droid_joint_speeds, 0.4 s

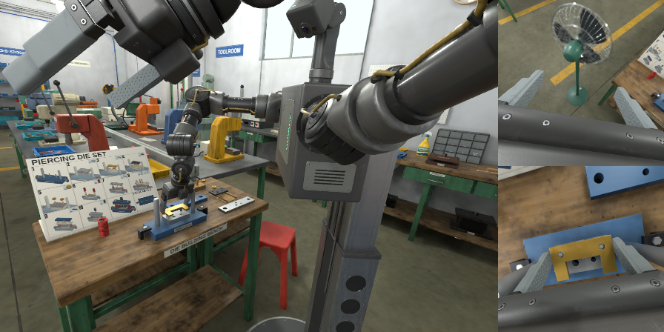R joints 94 7 -127 101 -68 -16 46, 522 -164 81, 26 -23 -94, -67 -74 0, 93. L joints 28 116 14 140 -65 4 -39, 409 449 530, 80 4 -60, -6 -99 -15, 110. Torso joints 796. Base. Camera 237 702 536, -1 -96 -29, -100 -1 6

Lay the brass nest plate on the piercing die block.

[-0.04, 0.00, -0.01, -0.03, 0.02, -0.03, -0.02, 0.24, -0.01, 0.00, 0.00, 0.00, 0.00, 0.00, 0.00, 0.00, 0.001, 0.000, 0.000, 0.000]
